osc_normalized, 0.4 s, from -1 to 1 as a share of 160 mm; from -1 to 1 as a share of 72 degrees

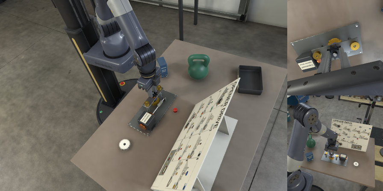R 399 -205 829, 0 0 -100, 10 100 0, 23. Base. Camera 754 -677 1541, -42 48 -77, 86 48 -17

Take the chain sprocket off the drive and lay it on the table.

[-0.003, -0.004, 0.151, 0.000, 0.000, 0.000, 1.00, 0.000, 0.000, 0.000]
